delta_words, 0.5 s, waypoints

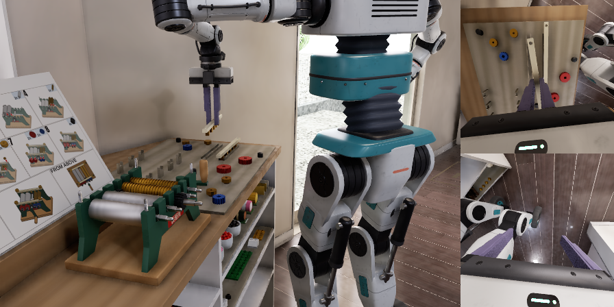R 559 560 1488, 2 94 -33, 85 17 51, 128. L -60 299 1311, 0 100 0, 98 0 -19, 13. Base. Camera 1175, -1 30 95, 100 2 0

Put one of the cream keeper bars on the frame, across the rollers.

R left 1 away 1 L up 1 near 1 tipaway 0 close 13 B501500650
